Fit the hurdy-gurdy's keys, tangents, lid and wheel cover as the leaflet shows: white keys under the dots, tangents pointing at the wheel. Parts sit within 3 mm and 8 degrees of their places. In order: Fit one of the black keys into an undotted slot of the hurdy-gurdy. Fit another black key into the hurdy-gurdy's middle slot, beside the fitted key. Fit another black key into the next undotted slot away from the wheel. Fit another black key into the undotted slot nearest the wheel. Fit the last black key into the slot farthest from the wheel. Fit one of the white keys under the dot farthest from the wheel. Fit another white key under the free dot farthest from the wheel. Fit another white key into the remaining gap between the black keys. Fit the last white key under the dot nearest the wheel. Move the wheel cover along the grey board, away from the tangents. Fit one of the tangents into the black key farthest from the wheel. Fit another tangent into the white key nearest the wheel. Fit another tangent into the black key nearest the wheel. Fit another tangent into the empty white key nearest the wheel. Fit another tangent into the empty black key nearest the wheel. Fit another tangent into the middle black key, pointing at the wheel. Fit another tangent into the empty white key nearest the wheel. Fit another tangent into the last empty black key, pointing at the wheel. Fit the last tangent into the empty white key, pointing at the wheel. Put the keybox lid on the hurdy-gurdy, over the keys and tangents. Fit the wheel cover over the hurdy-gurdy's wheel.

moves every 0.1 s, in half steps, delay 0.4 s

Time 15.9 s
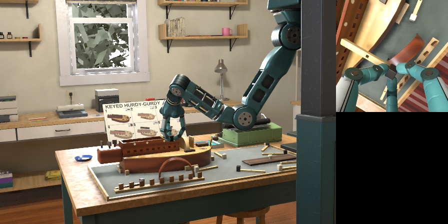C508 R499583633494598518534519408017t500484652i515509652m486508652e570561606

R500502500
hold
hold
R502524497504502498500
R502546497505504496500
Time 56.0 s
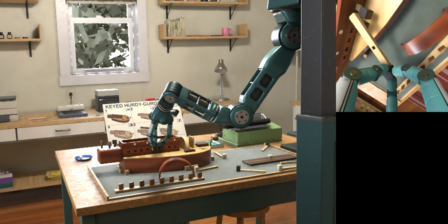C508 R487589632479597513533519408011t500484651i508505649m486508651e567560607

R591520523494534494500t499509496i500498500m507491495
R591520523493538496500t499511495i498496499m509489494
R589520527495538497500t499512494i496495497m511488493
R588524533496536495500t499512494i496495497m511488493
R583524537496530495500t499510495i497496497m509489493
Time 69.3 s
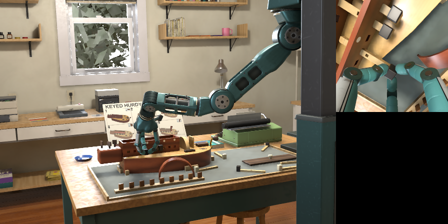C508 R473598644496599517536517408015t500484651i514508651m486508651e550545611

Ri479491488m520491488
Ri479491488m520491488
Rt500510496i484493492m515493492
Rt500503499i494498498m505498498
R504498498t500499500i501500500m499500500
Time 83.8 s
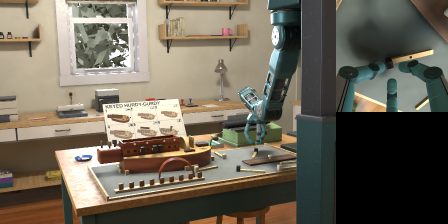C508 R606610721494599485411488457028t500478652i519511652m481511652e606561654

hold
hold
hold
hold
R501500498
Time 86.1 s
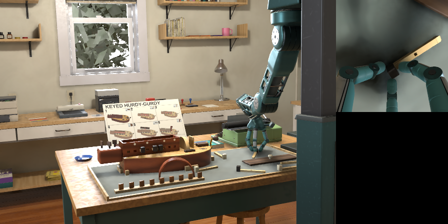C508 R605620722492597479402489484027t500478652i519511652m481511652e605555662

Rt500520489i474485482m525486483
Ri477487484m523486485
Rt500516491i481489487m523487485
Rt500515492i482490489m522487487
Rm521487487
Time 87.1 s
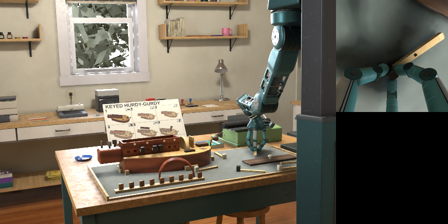C508 R606620722492597479402489484014t500485651i512507650m485509651e605555662

R483440471544500506500i484492491m520487487
R473450460545500507500
R464464455537500509500
R462474451529500511500
R459482449521498511500t500513493i485492491m520487487
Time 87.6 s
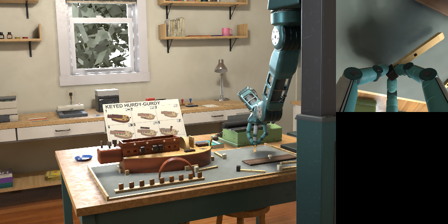C508 R605609721491600503402491481014t500485651i512507650m485509651e607564649

R456488445518496513500i485492491m520487487
R451494439518496516500i485492491m520487487
R447498437521496520500i485492491m520487487
R451500439519500523500i484493491m520487487
R456502445512506526500t499513493i484493491m520486487
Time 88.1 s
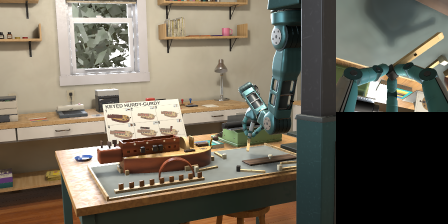C508 R596599712484593532403491478014t500485651i512507651m485509651e608572627

R453504443506518536500t499513493i484493491m520486487
R445504436500528549500t499513493i484493491m520486487
R441504431487534555500t499513493i485493491m520486487
R441504431473538559500t499513493i485493491m520486486
R442502434464540558500t499513493i485493491m520486486
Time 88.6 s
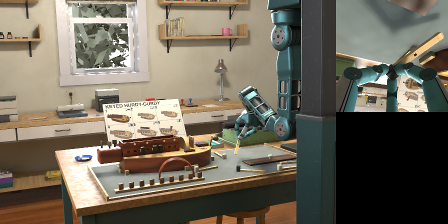C508 R581597696467581548406476476014t500485651i512507651m485509651e615574608

R444502438459540555500t499513493i484493491m520486486
R448502440456538553500t499514493i484493491m520486486
R450504441453538553500t499514493i484493491m520485486
R450502444452538551500t499514493i484493491m520485486
R451502446449536549500t499514493i484493492m519486487
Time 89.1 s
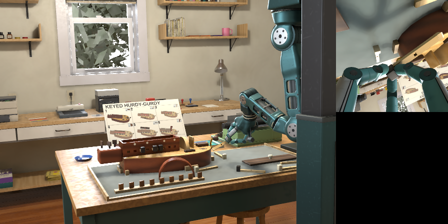C508 R565597679448567552426434512014t500485651i512507651m485509651e622573599

R451500446446536546500t499514493i484493492m519486487
R450498448445536544500t499513493i484494492m519486487
R445496448442538537500t499513493i485494491m519486487
R444496447438538528500t499513494i485494492m518486488
R441492447437540518500t499513494i486495493m518486488
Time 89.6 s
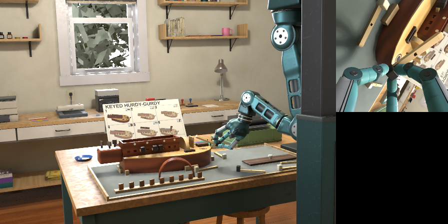C508 R551597664436561546474426562014t500485651i512507651m485509651e625572596

R435488449437544511500t499513494i486495493m518486488
R428482449440548503500t499512493i487495493m517486488
R422478447444548496500t499512494i487496494m517487489
R420472451453544488500t499511494i488496494m516487489
R426470457464538482500t499511494i488496494m516487489
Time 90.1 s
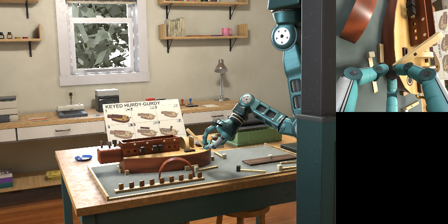C508 R537596650434565538521468592014t500485651i512507651m485509651e627572597

R435472465475526480500t499511494i488496494m516487489
R446474474484514476500t499512494i488496494m518486488
R457478483491506473500t499512494i487496493m519485487
R467484492492502474500t499512494i487496493m519485487
R487496510495500474500t499512494i487496494m518486488
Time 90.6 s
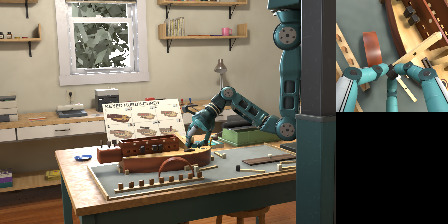C508 R518590637454584527559506581015t500485651i512507651m485509651e611574610

R507508528496500472500t499512493i487496493m518485487
R507514535495500474500t499513494i487496494m519485487
R500514531495500478500t499513493i486496493m519485486
R497508517497500486500t499513494i486495493m520484486
Rt499513493i486495493m519485487
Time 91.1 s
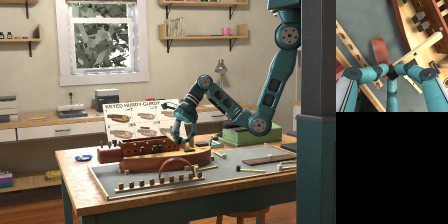C508 R508586634477595521565499576015t500485651i512507651m485509651e587569617

R502502497t499513493i486496493m518485487
Rt499513493i486496493m518485487
Rt499513493i486496493m519485487
Rt499513493i486496493m519485486
Rt499513493i486496493m519485486
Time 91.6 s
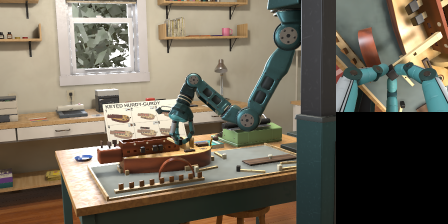C508 R509588641493598518564491576014t500485651i512507651m485509651e579565621

R500502496t499513493i486496493m519485486
Rt499513493i486496493m519485486
Rt499513493i486496493m519485486
Rt499513493i486496493m519485486
Rt499513493i486496493m519485486
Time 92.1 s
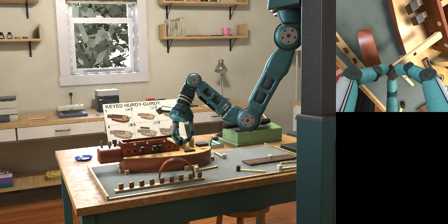C508 R509588641493598518564491576014t500485651i512507651m485509651e579565621

R502508497500502500500t499513493i486496493m519484486
R501522498498506499500t499513493i486496493m519484486
R501532498498508499500t499513493i486496493m519484486
R499538502497512501500t499513493i486496493m519484486
R500536504497512501500t499513493i486496493m519484486
R499528509498508499500t499513493i487497493m519484486
R498516508t499513493i487497494m519484486
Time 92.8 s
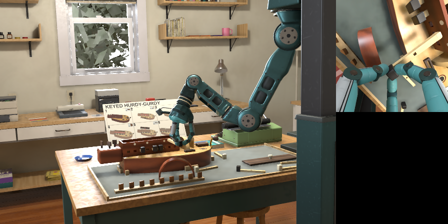C508 R509590641494598518566491575014t500485651i512507651m485509651e580566621

R498506503t499513493i487497494m519484486
Rt498514493i486496494m520484485
Rt498514493i486496493m520484485
Rt498514493i486496494m520484486
Rt498514493i486497494m519484486
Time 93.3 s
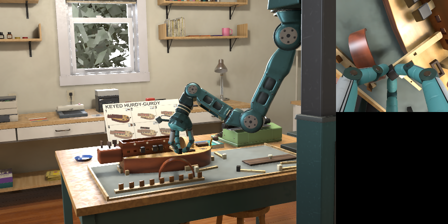C508 R508598643496599516571492570014t500485651i512507651m485509651e582567621

Rt498513493i487497494m519484486
R502500497t498513493i487497494m519484486
Rt498513493i487497494m519484486
Rt498513493i487497494m518484486
Rt498513493i487498494m518484486
Rt498513493i488498494m518484486
Rt498513493i487498494m519484486
R500500500500502500500t498513493i487497494m519484486
R498500503t498514493i486497494m521483485
R497500505t498514493i486497494m521483485
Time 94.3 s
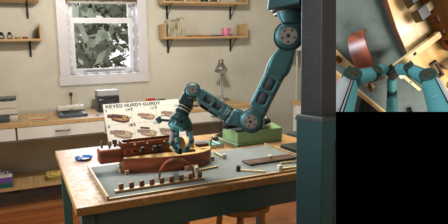C508 R508598643496599516571492570015t500485651i512507651m485509651e582567621

R497500505t498514493i486497494m520483486
R497500505t498514493i486497494m519484486
R499500506t498513493i487498494m519484486
R500500504502500501500t498513493i487498494m519484486
Rt498513493i487498494m519484486
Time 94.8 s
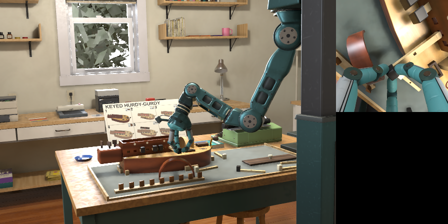C508 R508598644496599516572492569014t500485651i512507651m485509651e581566622

Rt498513493i487498494m519484486
Rt498513493i487498494m519483486
Rt498513493i487498494m519483486
R499502506t498513493i487498494m519483486
R493504519503500499500t498513493i487498494m519483486
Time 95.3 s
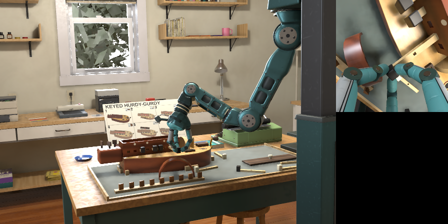C508 R507598646495599516572492569015t500485651i512507651m485509651e581566622

R487502532t498513493i487498494m519483486
R486502538502500501500t498513493i487498494m519483486
R486500538t498513493i487498494m519483486
R488500535t498513493i487498494m519483486
R490500527t498513493i487499494m519483485
R495500520t498513493i487499494m519483486
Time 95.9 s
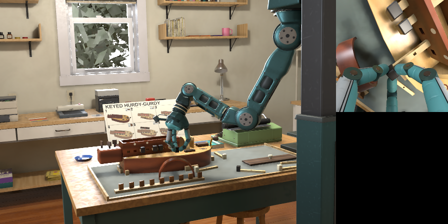C508 R505598651496598518572491569015t500485651i512507651m485509651e579565624

Rt498513493i487499494m519483485
R500500500t498514493i486498494m520483485
Rt498514493i486498494m520482484
Rt498514493i486498494m520483485
Rt499511495i489498496m517487489
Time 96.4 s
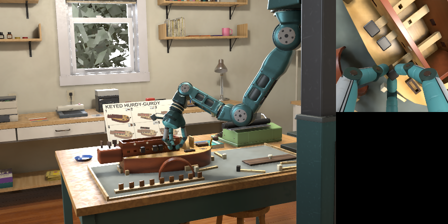C508 R502598660495598518572491569015t500485651i512507651m485509651e575562629

Rt500504498i496499498m506494496
R502500497t500499500i501500500m499500500
R502488497504500500500
R504476493509500501500
R507480481520500505500
R512492465533500508500
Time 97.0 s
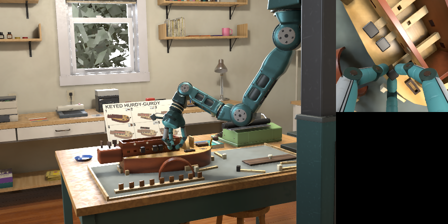C508 R502598660495598518572491569016t500484651i513507651m484509651e575562629

R514502455543500510500t500499500i503501500
R515506453545500511500t500498501i503502501m500500501
R514514462534500509500t500497501i503502501m499501501
R508524475520500505500
R500526496
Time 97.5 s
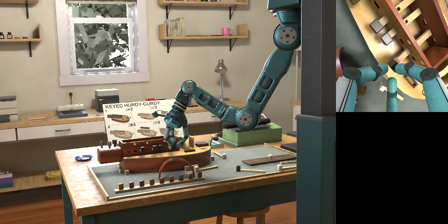C508 R503594657492595531573484567017t500483651i513508651m484509651e578565624

R494524513i501501500
R492514521
R493506519
R496500514
R498500511
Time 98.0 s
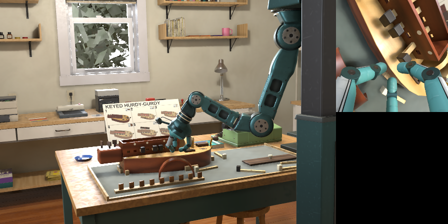C508 R505598651486583554574472561022t500480652i517510652m483510652e589570614

hold
hold
R499500497
hold
Rt500497500i502501500m497502500
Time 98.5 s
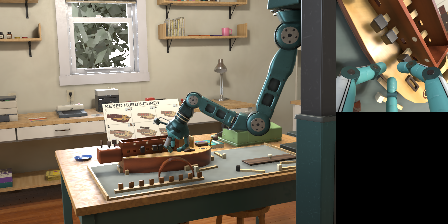C508 R503600656486583554574473561023t500480652i517510652m483510652e587569616

R504488493
R509474489500502500500
R530470490497506498500
R556474490492508498500
R579484490489512495500
R592494488487514494500
R582500489490512496500
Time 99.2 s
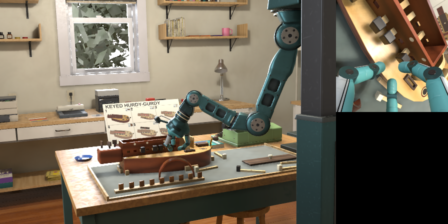C508 R504597655486583554575473561028t500478652i519511652m480511652e586569616

R560502490
R530502493499502497500
R510502495
hold
hold
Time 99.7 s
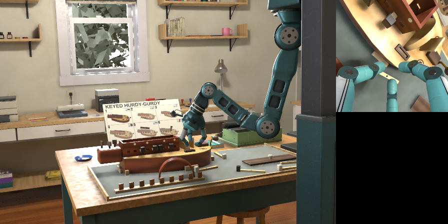C508 R523593653493588547580476556029t500477652i519511652m480512652e597572615

R509498501500490500500
R518492502500480500500
R525488506500472500500
R529488506500466500500
R525490506500472500500
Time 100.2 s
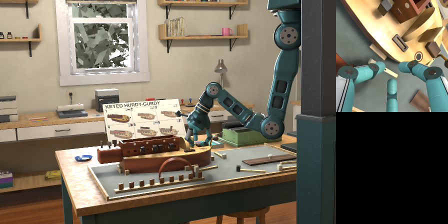C508 R527593652494588547580476555029t500477652i519511652m480512652e600573614

R517492503500480500500
R509496501500488500500
hold
R500502496
hold
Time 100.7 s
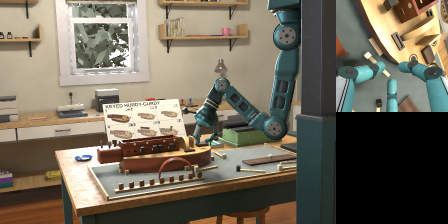C508 R533590654483588544564476573029t500477652i519511652m480512652e604573614

R499500497502502501500
R503490499507502511500
R508482502514498520500
R517482515522490525500
R523490531529482525500
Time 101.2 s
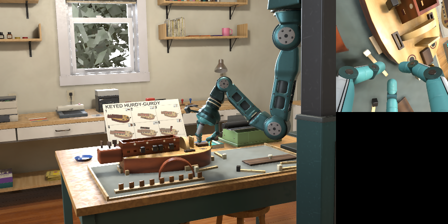C508 R534589655480588543560476576029t500477652i519511652m480512652e604573614

R532500543542472519500
R535506550552466511500
R532510550554464496500
R529512548551466482500
R530512547550466468500
